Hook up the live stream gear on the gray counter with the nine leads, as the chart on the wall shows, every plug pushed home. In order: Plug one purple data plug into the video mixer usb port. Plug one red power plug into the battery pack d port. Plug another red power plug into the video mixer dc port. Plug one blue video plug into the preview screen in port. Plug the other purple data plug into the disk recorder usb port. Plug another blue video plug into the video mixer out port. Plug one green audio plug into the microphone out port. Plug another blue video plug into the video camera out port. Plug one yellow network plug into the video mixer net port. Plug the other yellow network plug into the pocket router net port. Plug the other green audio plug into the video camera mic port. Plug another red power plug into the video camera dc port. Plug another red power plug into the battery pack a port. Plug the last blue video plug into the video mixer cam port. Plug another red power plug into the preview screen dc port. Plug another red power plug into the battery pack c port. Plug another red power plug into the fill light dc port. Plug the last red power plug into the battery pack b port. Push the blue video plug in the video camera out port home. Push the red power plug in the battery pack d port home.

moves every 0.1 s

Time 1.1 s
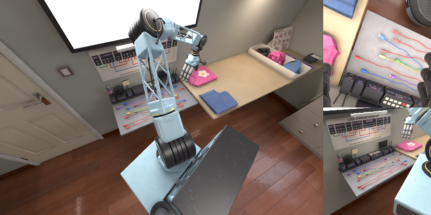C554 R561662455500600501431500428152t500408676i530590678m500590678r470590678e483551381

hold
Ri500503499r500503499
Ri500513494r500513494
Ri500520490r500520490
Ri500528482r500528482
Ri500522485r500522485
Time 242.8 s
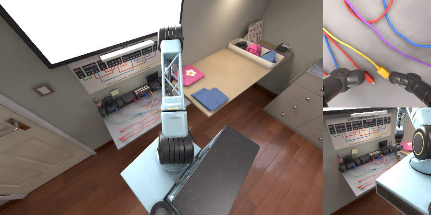C554 R515736453500600501496499600037t500469658i530625657m500529660r470625657e509566395

R502523500501507500500
R501516499
R501506500
hold
hold
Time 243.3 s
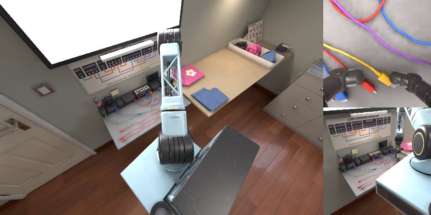C554 R515742453500600502502498600038t500468658i530625657m500530660r470625657e509571398

hold
hold
hold
R500502499
R500504499
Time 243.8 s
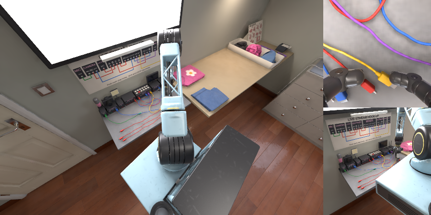C554 R515743453500600502502498600038t500468658i530625657m500530660r470625657e509571398

R500506499
R500506499
R500506499
R500506500
R500505500
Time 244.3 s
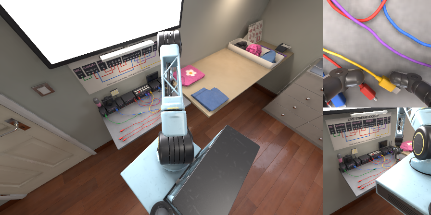C554 R515746453500600502502498600038t500468658i530625657m500529660r470625657e509574399

hold
R500500500m500501500
hold
hold
Rt500500501
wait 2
Rt500504500m500497500
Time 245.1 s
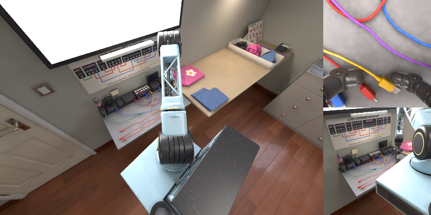C554 R515746453500600502502498600039t500468658i530625657m500530660r470625657e509574399

R499500500t500507500m500494500
Rt500510500m500490500
Rt500511500m500489500
Rt500509500m500489500
Rt500508500m500495500
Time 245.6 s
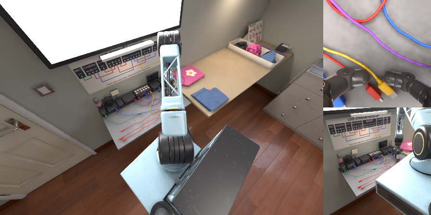C554 R515745453500600502502498600017t500478658i530625657m500519660r470625657e509574399

Rm500495500
Rt500498499i500499501m500497499r500499501
Rt500500498i500495505m500493497r500494505
Rt500503497i500493506m500489495r500493506
Ri500493506r500493506
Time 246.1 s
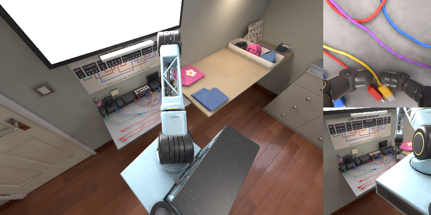C554 R515746453500600502502498600005t500481657i530621660m500510658r470621660e509574399

Rt500500501i500503497m500504502r500504496
Rm500504503
Rt500501502i500506495m500508504r500506495
Rm500504502
hold
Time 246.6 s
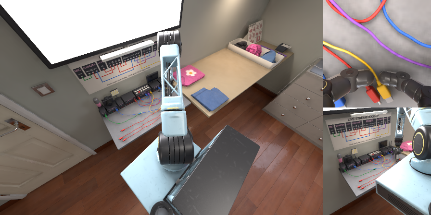C554 R515746453500600502502498600007t500483658i530625656m500514660r470626656e509574399

hold
Rt500501500
hold
Rt500498500m500502500
Rt500495500m500505500
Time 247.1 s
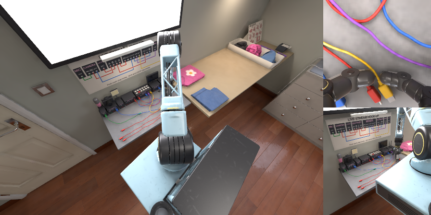C554 R515746453500600502502498600007t500484658i530625657m500515660r470625657e509574399

Rt500494500
Rt500494500
Rt500495500
hold
R501500499500498499500
